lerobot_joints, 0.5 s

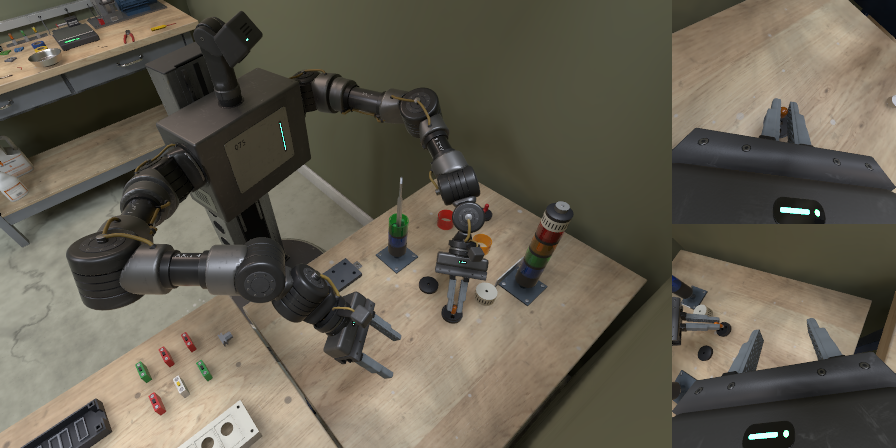R joints 116 39 -115 92 -41 -5 -57, 722 -244 187, 68 28 -68, 38 -93 0, 62. L joints 96 10 -117 57 -20 24 -86, 747 -8 57, 31 -66 -68, -91 -42 0, 11. Torso joints 555. Base. Camera 880 -498 862, -48 48 -73, 76 64 -8
{"right_j1.pos": 116.3, "right_j2.pos": 39.2, "right_j3.pos": -114.8, "right_j4.pos": 92.1, "right_j5.pos": -41.2, "right_j6.pos": -5.0, "right_j7.pos": -56.7, "right_grip.pos": 56, "left_j1.pos": 96.3, "left_j2.pos": 9.7, "left_j3.pos": -117.1, "left_j4.pos": 57.1, "left_j5.pos": -20.4, "left_j6.pos": 24.5, "left_j7.pos": -85.9, "left_grip.pos": 10, "t1.pos": 554.9, "forward.pos": 0.0, "left.pos": 0.0, "turn_left.pos": 0.0}

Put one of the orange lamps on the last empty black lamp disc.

{"right_j1.pos": 116.3, "right_j2.pos": 39.2, "right_j3.pos": -114.8, "right_j4.pos": 92.2, "right_j5.pos": -41.2, "right_j6.pos": -5.0, "right_j7.pos": -56.7, "right_grip.pos": 56, "left_j1.pos": 94.3, "left_j2.pos": 8.8, "left_j3.pos": -117.4, "left_j4.pos": 55.5, "left_j5.pos": -19.4, "left_j6.pos": 24.1, "left_j7.pos": -86.6, "left_grip.pos": 0, "t1.pos": 554.9, "forward.pos": 0.1, "left.pos": 0.0, "turn_left.pos": 0.0}
